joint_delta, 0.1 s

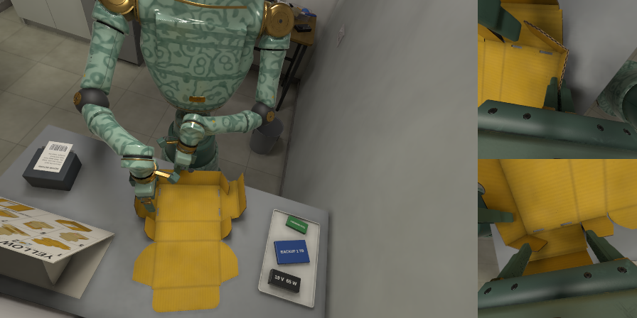R joints 46 19 -42 84 91 -127 -3, 493 -138 100, 0 11 -99, 100 -4 0, 98. L joints 33 6 -66 96 46 -96 3, 393 -74 42, 34 -27 -90, -93 3 -36, 3. Torso joints 436. Base. Camera 884 -56 901, -54 21 -82, 10 98 19

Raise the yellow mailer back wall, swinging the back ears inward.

R569435494322414554457505 L501498499485507506492501
